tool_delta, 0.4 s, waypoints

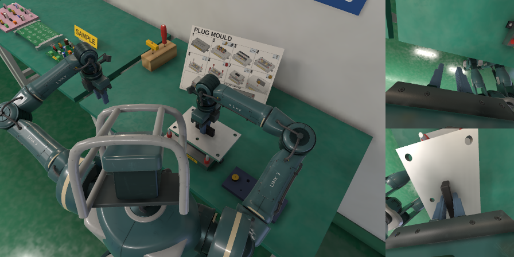R 62 782 608, 1 100 -1, 62 0 79, 16. L -333 760 734, 1 100 2, 78 1 -63, 30. Base. Camera 944, 2 79 61, 100 -2 0

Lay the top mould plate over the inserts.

R546452510500500502484 L499500500500500500500 B500500500
